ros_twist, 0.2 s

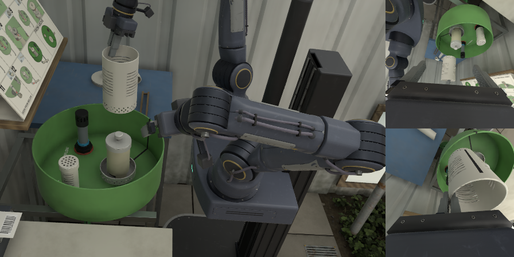R 465 -124 1138, 24 19 -95, -62 79 0, 4. L 274 272 1182, 26 -63 -73, 93 38 0, 110. Base. Camera 307 965 1749, -9 -77 -63, -99 1 13

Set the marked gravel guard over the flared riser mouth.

right_twist: {linear: {x: 0.017, y: 0.245, z: 0.034}, angular: {x: -0.02, y: -0.03, z: 0.67}}
right_gripper: {position: 0.000}
left_twist: {linear: {x: 0.002, y: 0.001, z: -0.001}, angular: {x: 0.00, y: 0.00, z: 0.00}}
left_gripper: {position: 0.110}
cmd_vel: {linear: {x: 0.000, y: 0.000}, angular: {z: 0.00}}
